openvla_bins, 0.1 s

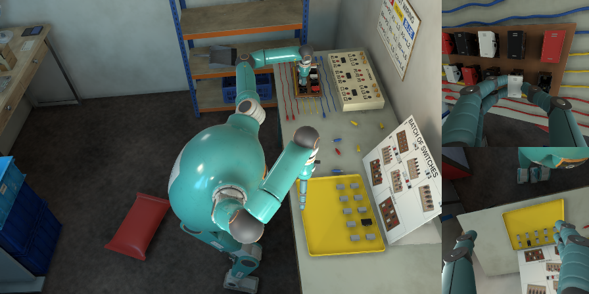R 270 131 1241, 12 66 74, 17 -75 64, 126, tips 0 -75 146, 12 74 147, -12 74 147. L 440 -354 2023, 13 44 89, -5 90 -44, 17, tips 0 16 144, 12 -18 146, -12 -17 146. Base. Camera 2188, -12 -66 -74

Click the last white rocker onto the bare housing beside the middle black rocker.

128 128 128 128 128 128 255 128 128 128 128 128 128 128 128 128 128 127 129 117 128 130 3 128 128 128 128 128 128 128 128 128 128 128 128
